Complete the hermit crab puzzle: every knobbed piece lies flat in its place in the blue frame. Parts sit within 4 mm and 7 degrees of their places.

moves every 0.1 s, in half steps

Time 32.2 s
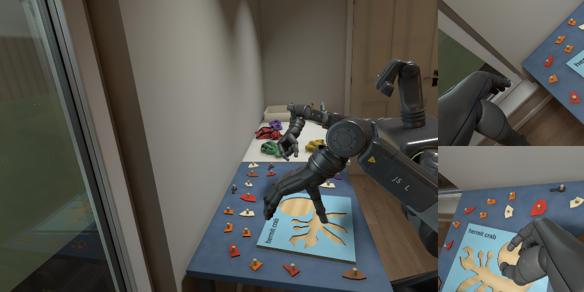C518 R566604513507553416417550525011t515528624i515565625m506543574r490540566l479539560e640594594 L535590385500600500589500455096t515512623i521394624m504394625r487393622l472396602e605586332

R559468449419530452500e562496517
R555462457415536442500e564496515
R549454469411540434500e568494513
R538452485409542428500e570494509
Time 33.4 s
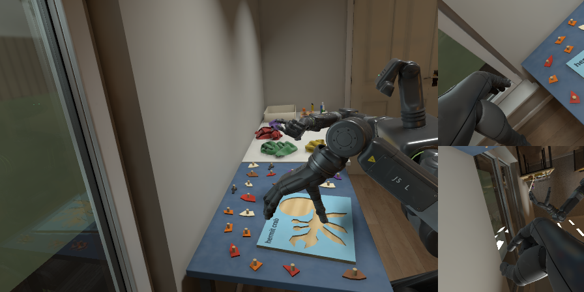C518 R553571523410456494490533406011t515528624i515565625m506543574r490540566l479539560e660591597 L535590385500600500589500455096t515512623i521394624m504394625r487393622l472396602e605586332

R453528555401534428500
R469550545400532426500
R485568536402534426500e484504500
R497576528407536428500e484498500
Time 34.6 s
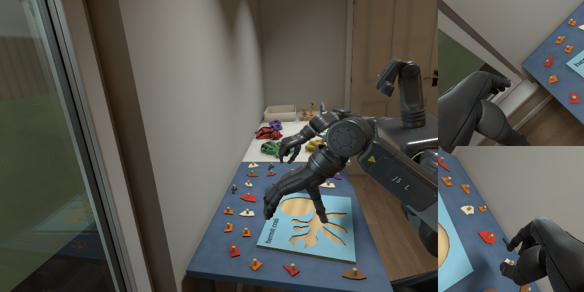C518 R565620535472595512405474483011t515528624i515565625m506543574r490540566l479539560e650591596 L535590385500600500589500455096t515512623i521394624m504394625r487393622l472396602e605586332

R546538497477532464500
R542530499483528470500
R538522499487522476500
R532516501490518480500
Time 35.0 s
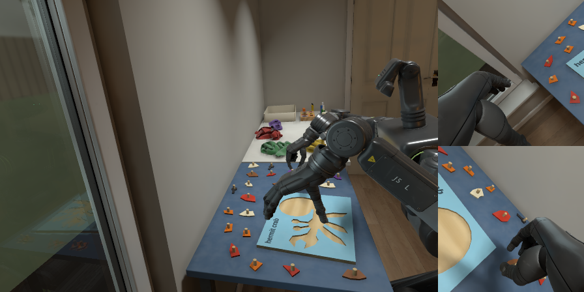C518 R574626534494600502400494504011t515528624i515565625m506543574r490540566l479539560e649591596 L535590385500600500589500455096t515512623i521394624m504394625r487393622l472396602e605586332

R522510500494514486500
R514506500496508490500
hold
hold
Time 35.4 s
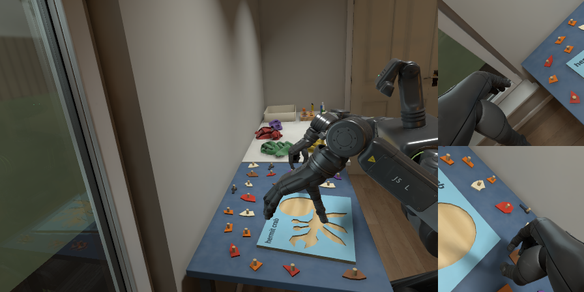C518 R577628534500600500400500509011t515528624i515565625m506543574r490540566l479539560e648591596 L535590385500600500589500455096t515512623i521394624m504394625r487393622l472396602e605586332

R502498502
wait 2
R504502514500508500500
R505506530500516500500
R507512550500528500500
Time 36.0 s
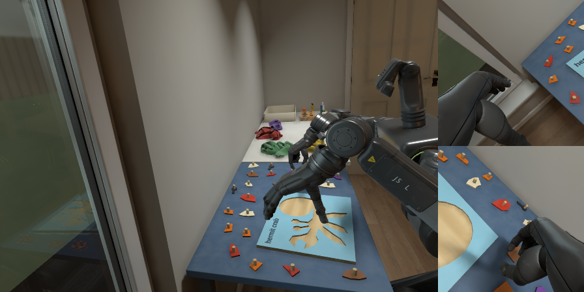C518 R578628537500600500401500515011t515528624i515565625m506543574r490540566l479539560e650591596 L535590385500600500589500455096t515512623i521394624m504394625r487393622l472396602e605586332

R511518570500538500500
R512524586500546500500e550498507
R514528598500554500500
R514532604502556500500
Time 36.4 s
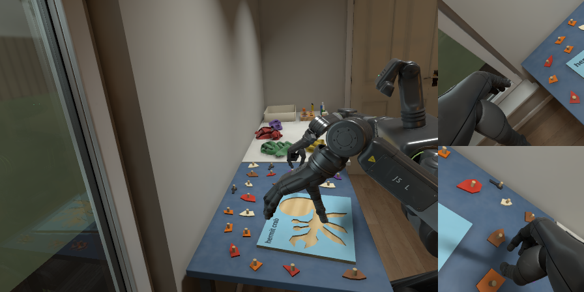C518 R580633555500600499412500547011t515528624i515565625m506543574r490540566l479539560e660592597 L535590385500600500589500455096t515512623i521394624m504394625r487393622l472396602e605586332

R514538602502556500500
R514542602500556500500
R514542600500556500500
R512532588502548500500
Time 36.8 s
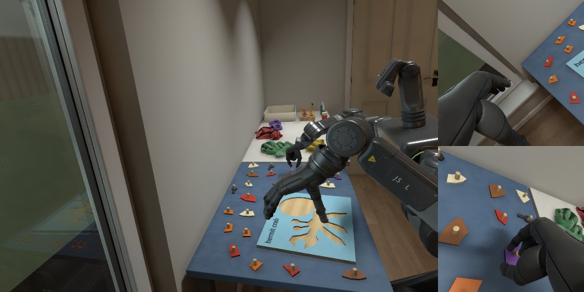C518 R583642576500600499438501578011t515528624i515565626m506543574r490540566l479539560e667593598 L535590385500600500589500455096t515512623i521394624m504394625r487393622l472396602e605586332

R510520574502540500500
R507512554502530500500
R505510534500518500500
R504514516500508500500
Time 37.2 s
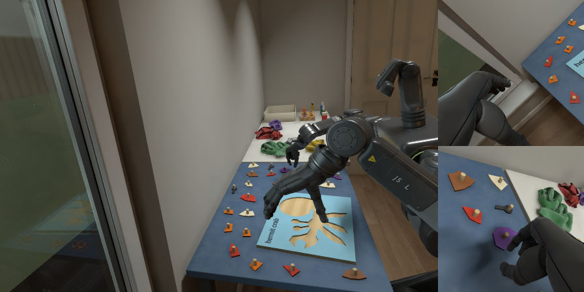C518 R584647589500600499458500591011t515528624i515565626m506543574r490540566l479539560e668594598 L535590385500600500589500455096t515512623i521394624m504394625r487393622l472396602e605586332

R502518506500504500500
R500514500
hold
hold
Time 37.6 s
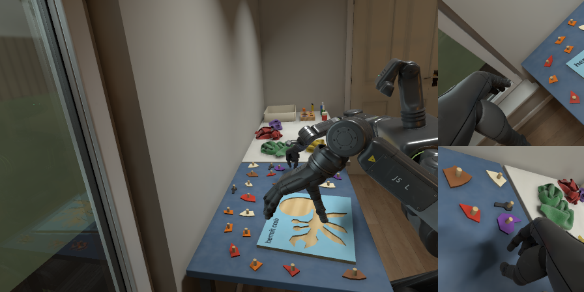C518 R584649590500600500459500591011t515528624i515565626m506543574r490540566l479539560e668595598 L535590385500600500589500455096t515512623i521394624m504394625r487393622l472396602e605586332

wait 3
R500498500
hold
R500498500
hold
hold
R492482510
R484470524
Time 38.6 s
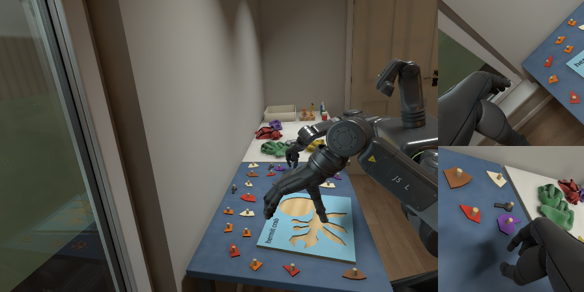C518 R584648590500600500459500591011t515528624i515565625m506543574r490540566l479539560e667594598 L535590385500600500589500455096t515512623i521394624m504394625r487393622l472396602e605586332

R469474545
R459488561e476496499
R455498565502500500500e472498499
R459502561e474498499
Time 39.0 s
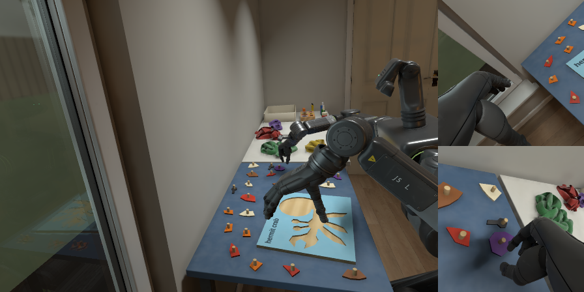C518 R575645602500600500459500591011t515528624i515565626m506543574r490540566l479539560e663594598 L535590385500600500589500455096t515512623i521394624m504394625r487393622l472396602e605586332

R469506547e480500500
R481508530e488502500
R492514514e490508498
R498518506
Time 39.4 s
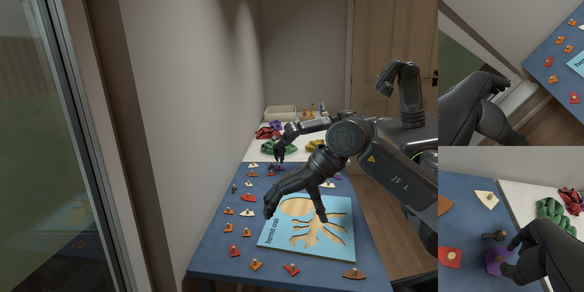C518 R570647609501600500459500591011t515528624i515565626m506543574r490540566l479539560e660594597 L535590386500600500589500455096t515512623i521394624m504394625r487393622l472396602e605586332

R500512502
R502504500
hold
hold
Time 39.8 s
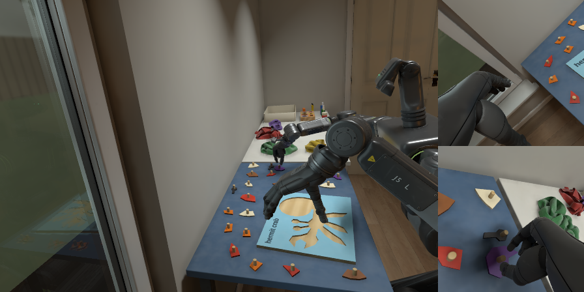C518 R570649609500600500459500591011t515528624i515565625m506543574r490540566l479539560e659595597 L535590385500600500589500455096t515512623i521394624m504394625r487393622l472396602e605586332

R502508500
R502518500
R502524498
R502522498t500503500i500497500
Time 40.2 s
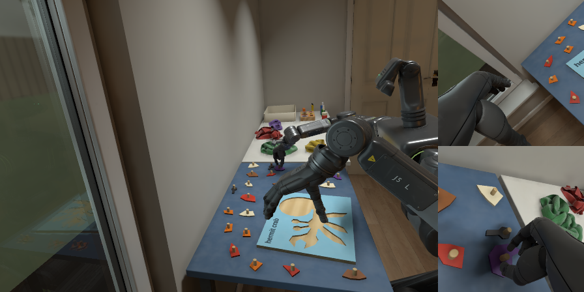C518 R570653609500600500459500591011t515528624i515565626m506543574r490540566l479539560e659596597 L535590385500600500589500455096t515512623i521394624m504394625r487393622l472396602e605586332

R502518500t500505500i500495500
R500508500i500495500
R500502500t500504500i501494500
Rt500504500i501494500
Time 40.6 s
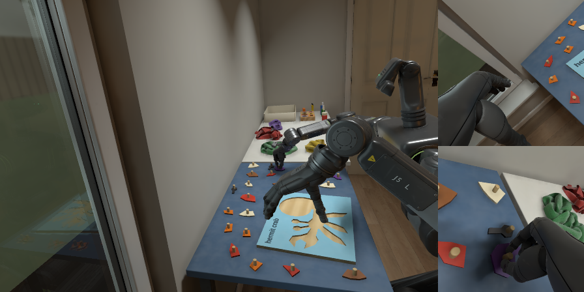C518 R570655609500600500459500591003t515533624i516559626m506543574r490540566l479539560e659597597 L535590385500600500589500455096t515512623i521394624m504394625r487393622l472396602e605586332

Rt500504500i501494500
Rt500502499i500496498
R502496500t501507497i501491496m500500498r500500498l500500498
R502484500t501513495i502487494m500500497r500500497
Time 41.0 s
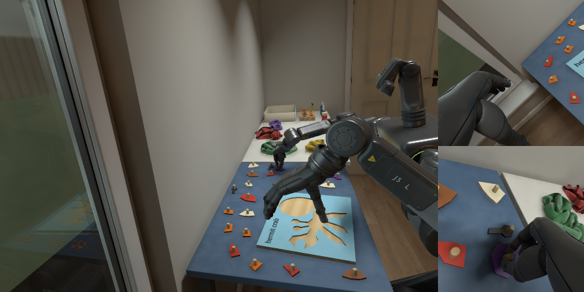C518 R570655609500600500459500591001t515534624i516556625m506544573r490540565l479539559e659597597 L535590386500600500589500455096t515512623i521394624m504394625r487393622l472396602e605586332

R502470498t501515495i502487495m500500497r500500497l501500497
R500460488500494500500m500500497r500500497
R501456474500486500500m500500497r500500497l501500498
R499456446502472500500t502513496m500500497r500500497l500500498
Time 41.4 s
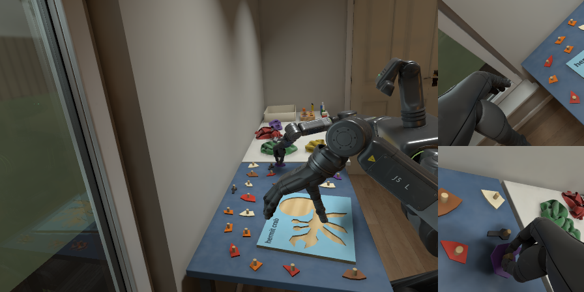C518 R570647605500600501453499588000t515535624i516556625m506544569r490540561l479539556e660595597 L535590386500600500589500455096t515512623i521394624m504394625r487393622l472396602e605586332

R498460416502458500500m500500497r500500497l500500498
R496474392502446500500
R497486380504438500500m500500497r500501497l500501498
R497492374504436498500e494492502
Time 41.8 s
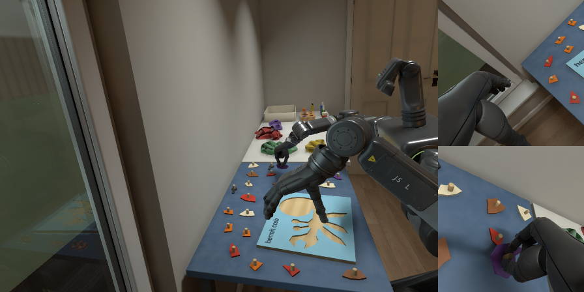C518 R569642582500600504421497562000t515535624i516556625m506544566r491540558l479540553e662594597 L535590385500600500589500455096t515512623i521394624m504394625r487393622l472396602e605586332

R495494372504434500500m500500497l500501498
R495494374502434500500r499501499
R497494376502434502500
R497494376502436502500m500501499r499501499l500501499
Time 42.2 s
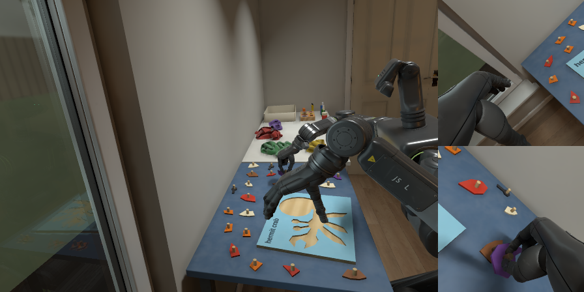C518 R568641555497600506402496517000t515535624i516556625m506544564r490541557l479541552e657594597 L535590385500600500589500455096t515512623i521394624m504394625r487393622l472396602e604586332

R497496374502436502500
R497498376502434502500
R497498376502434502500r500502499e436502485
R497498376500436504500e430500481
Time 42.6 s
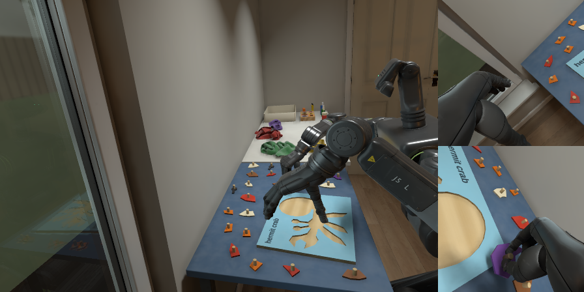C518 R566641528493600506405495469001t515535624i516556625m506545563r490543556l478542551e645596595 L535590385500600500589500455096t515512623i521394624m504394625r487393622l472396602e604586332

R497498376500436504500
R497500378500436504500
R495500378500434504500
R497504378500436504500
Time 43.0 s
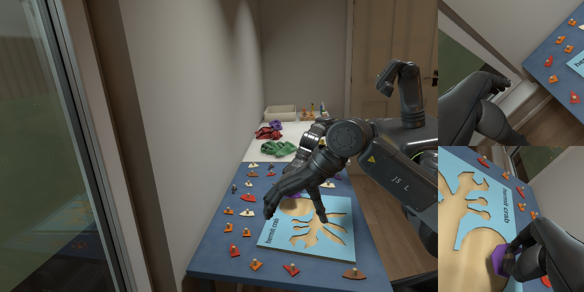C518 R565641501488599502430493429001t515535624i516556625m506545563r490543556l478542551e628597588 L535590385500600500589500455096t515512623i521394624m504394625r487393622l472396602e604586332

R497504378498436504500e413504442
R497504378498434504500
R497502380498436504500
R497504378498436504500
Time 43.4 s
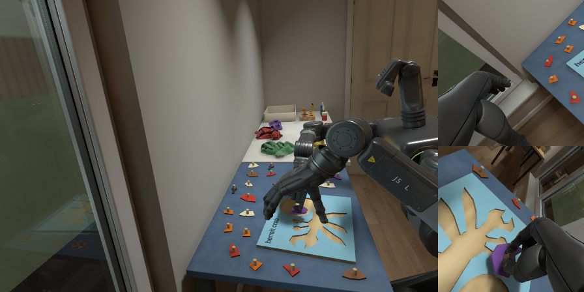C518 R563643471487599494477491403001t515535624i516556625m506545563r490543556l478542551e604599569 L535590385500600500589500455096t515512623i521394624m504394625r487393622l472396602e605586332

R496504382496436504500
R498504394496442504500
R498504412496452504500
R499504440498468504500
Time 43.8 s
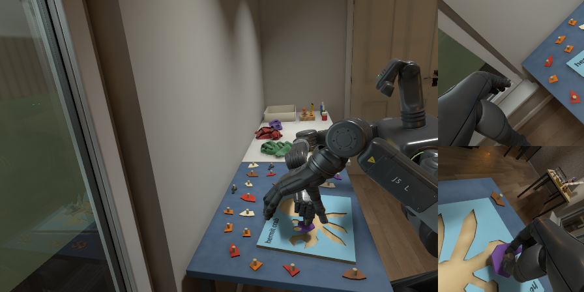C518 R562644453489599488510489401001t515535624i516556625m506545563r490543556l478542551e595603555 L535590385500600500589500455096t515512623i521394624m504394625r487393622l472396602e605586332

R501508464498480502500e481508460
R500524482500488502500
R500536494
R502528498
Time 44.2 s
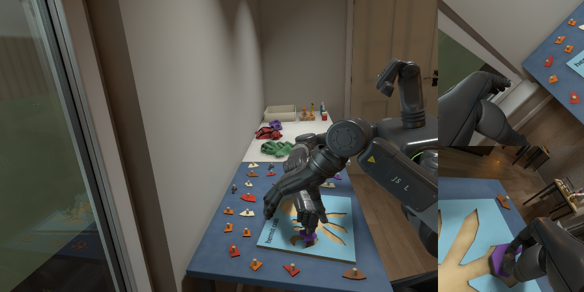C518 R562650449489599487518490402001t515535624i516556625m506545563r490543556l478542551e592606548 L535590385500600500589500455096t515512623i521394624m504394625r487393622l472396602e604586332

R502510502498500500500
hold
hold
hold
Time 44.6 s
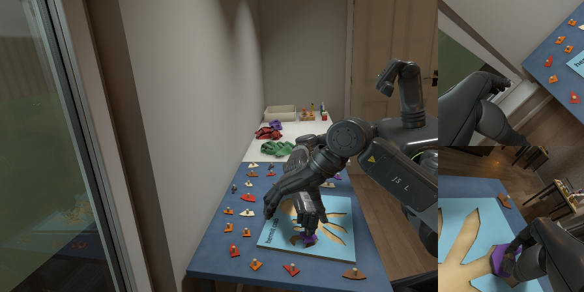C518 R562650449489598487518489402001t515535624i516556625m506545563r490543556l478542551e592607549 L535590385500600500589500455096t515512623i521394624m504394625r487393622l472396602e604586332

Rt503514496i502488496
hold
hold
hold
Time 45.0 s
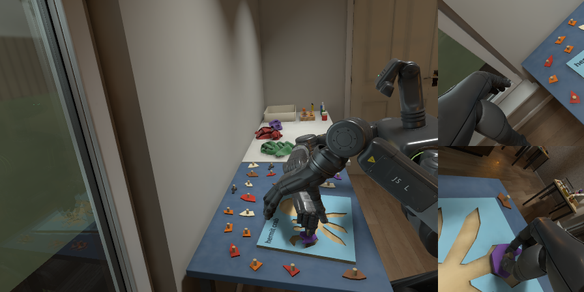C518 R562650449489598487518489402000t516536624i516557626m506545563r490543556l478542551e592608549 L535590385500600500589500455096t515512623i521394624m504394625r487393622l472396602e604586332

R506498504500498502500
R508496504498496504500
R508496502498496504500
R506498500t501512496i502486495
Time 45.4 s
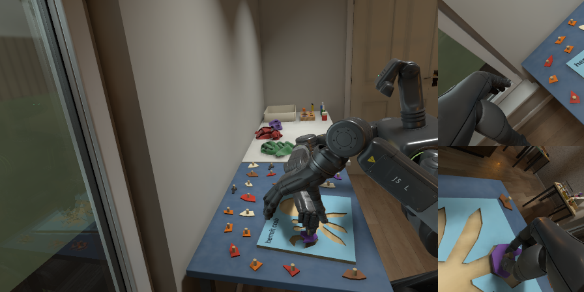C518 R563650449487598486520488403000t516536624i516557626m506545563r490543556l478542551e593608550 L535590385500600500589500455096t515512623i521394624m504394625r487393622l472396602e604586332

R504502500500498502500
R504506502
R504506502
R502506502
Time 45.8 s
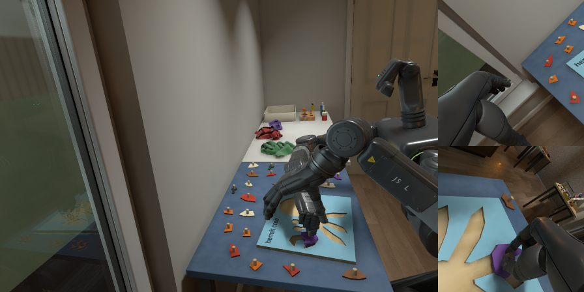C518 R563652449487598486521489403000t516536624i516557626m506545563r490543556l478542551e593609550 L535590385500600500589500455096t515512623i521394624m504394625r487393622l472396602e604586332

R504504504
R506502504
R502502502506500494500
R498504498514500486500
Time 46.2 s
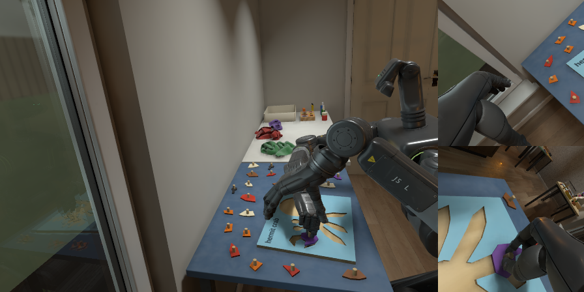C518 R563653449490599488521491403000t515536624i516557626m506545563r490543556l478542551e593609549 L535590385500600500589500455096t515512623i521394624m504394625r487393622l472396602e605586332

R496506496518500484500
R496506496516500484500
R498502498510500490500
R502498500
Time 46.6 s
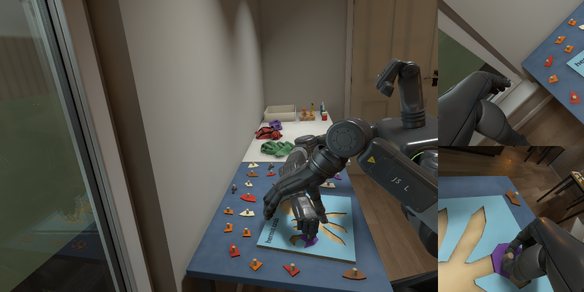C518 R563654449499600498520498402000t516536624i516557626m506545563r490543556l478542551e590606542 L535590385500600500589500455096t515512623i521394624m504394625r487393622l472396602e604586332

hold
hold
R502500500t501509497i502490496
Rt500503499i500496499
Rt500499500i500501500
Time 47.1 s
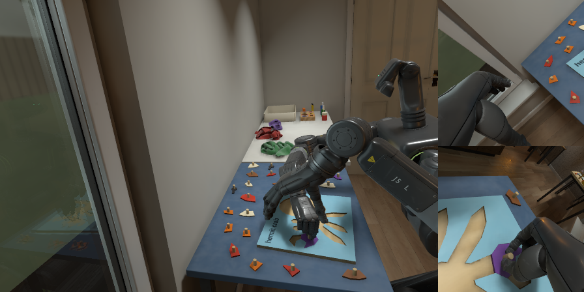C518 R563654449499600498520498402002t515534624i516557626m506545563r490543556l478542551e590606542 L535590385500600500589500455096t515512623i521394624m504394625r487393622l472396602e604586332

Ri500502500
R502496502t500499500i500502500
R502490502t500498500i499503500
R502482500t500494500i499507500m500500502r500499501l500499501
R500474500m500501504r500499502e496480500
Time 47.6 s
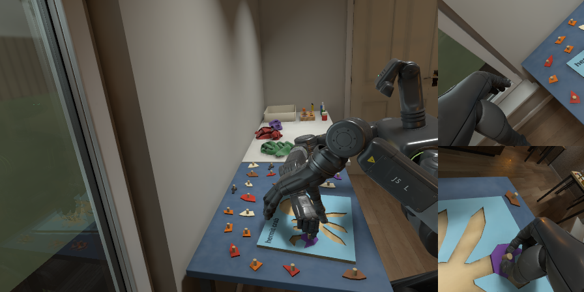C518 R563652449499600498520499402007t515531624i515562626m506545564r490543556l478541551e589606542 L535590385500600500589500455096t515512623i521394624m504394625r487393622l472396602e604586332

R492464504500504500500t500497500m500499506r500498506l501498505
R480456510500510500500m500499503r500499504l501499504
R458466517500520500500m500498505r500499506
R436480523500530500500m500499505r500499505l500500502
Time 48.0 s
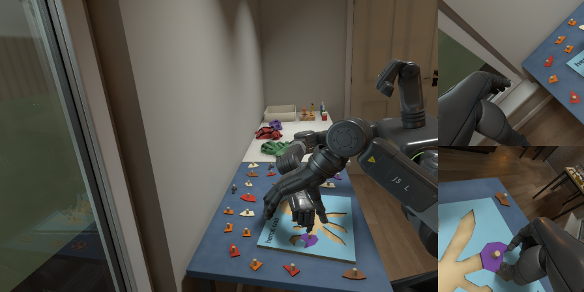C518 R558645450499600498513499401012t515528624i515566626m507544569r490541562l478540556e589601543 L535590385500600500589500455096t515512623i521394624m504394625r487393622l472396602e604586332

R417488528500538500500m500500505r500499503
R405490532500542500500r500500502l500500502e496482494
R401492534502544500500e494480488
R401496534502544500500r500500501l500500502e492484482
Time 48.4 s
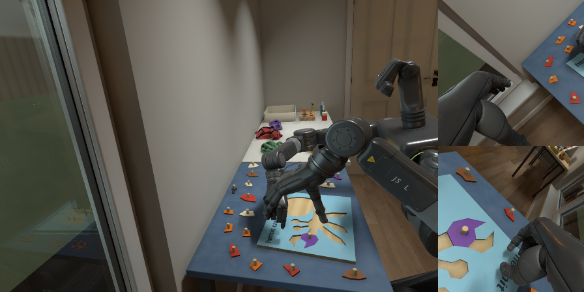C518 R538643457499600499483499401012t515528624i515566626m507544574r490540566l478540558e588597542 L535590385500600500589500455096t515512623i521394624m504394625r487393622l472396602e605586332

R401502534502546500500e491490476
R401504536500546500500l501500501e491492470
R413504530500540502500
R427506526502532502500
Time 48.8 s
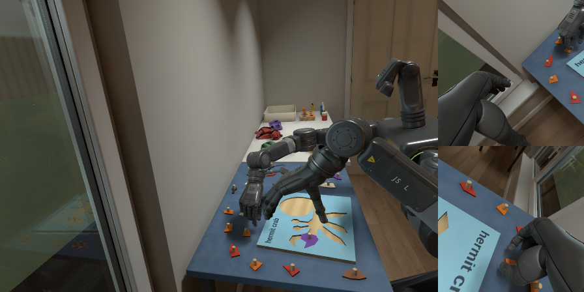C518 R517644464500600500452500412012t515528624i515566626m507544574r490540566l479540559e586596537 L535590385500600500589500455096t515512623i521394624m504394625r487393622l472396602e605586332

R452508517502522500500l500499500
R470510511500514500500
R486514506500508502500
R496518504
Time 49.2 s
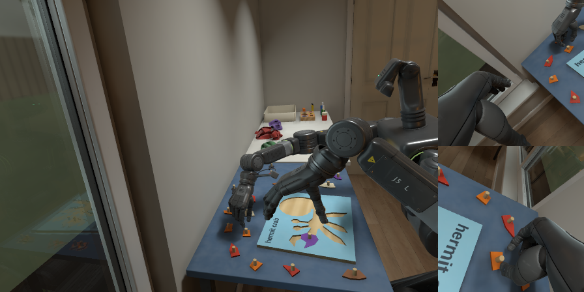C518 R509647467500600501442501419012t515528624i515566626m507544574r490540566l478539559e585597532 L535590385500600500589500455096t515512623i521394624m504394625r487393622l472396602e605586332

R500512502
hold
hold
hold
hold
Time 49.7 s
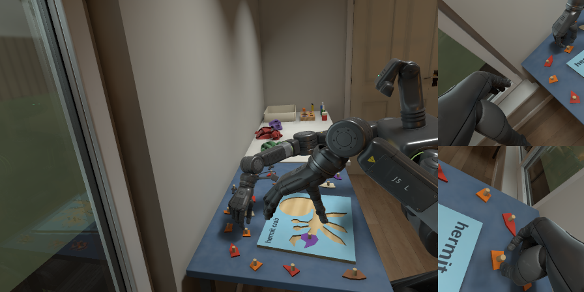C518 R509649467500600501442501419012t515528624i515566626m507544574r490540566l478539559e585598531 L535590385500600500589500455096t515512623i521394624m504394625r487393622l472396602e605586332

R504506500
R504516500
R504522500
R502522502t500502500i500496500
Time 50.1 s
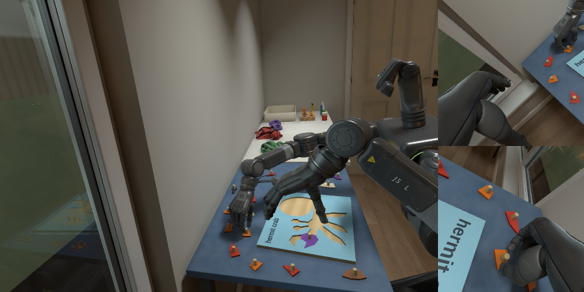C518 R509653467500600501442501419012t515528624i515566626m507544574r490540566l478539559e586600531 L535590385500600500589500455096t515512623i521394624m504394625r487393622l472396602e605586332

R502516502t500504500i501494500
R502510500t500504500i501494500
Rt500504500i501494500
Rt499503500i500494500
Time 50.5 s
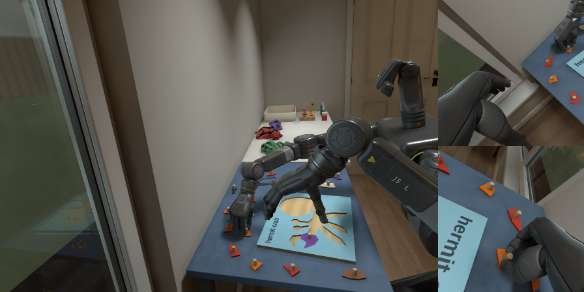C518 R509655467500600501442501419003t515533624i516559626m507544574r490540566l478539559e586601531 L535590385500600500589500455096t515512623i521394624m504394625r487393622l472396602e605586332

Rt499503500i500494500
Rt500501500i500496499
R502494502t501507498i501492497m500500498r500500499l500501499
R502484502t502513496i502488495m500500497r500500497l501500497
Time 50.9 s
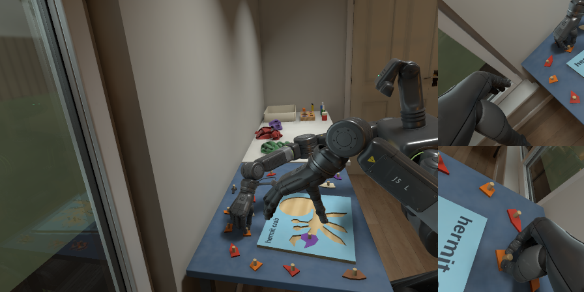C518 R509655467500600501442501419002t515533624i516556626m507544573r490540565l478539559e586601531 L535590385500600500589500455096t515512623i521394624m504394625r487393622l472396602e605586332

R504470502t502515495i502487495m500500497l501501497
R514460500500504500500t502515495i503486494m500500497r500500497e500472514
R526454497500506498500m500500497r500500497l501501498e501466524
R550452495500512496500m500500497r500500497l500500498e505460538
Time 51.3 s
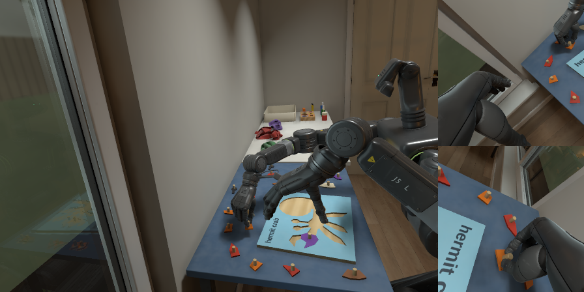C518 R512646466501600501439501421000t515534624i517556625m507544569r490540561l479540555e586596534 L535590385500600500589500455096t515512623i521394624m504394625r487393622l472396602e605586332

R574458492500518492500m500500497r500500497l500500498e511458548
R594468488500524492500e515456552
R606484486502526490500m500500497r500501497l500501498e513462542
R612492484500528488500e513464534
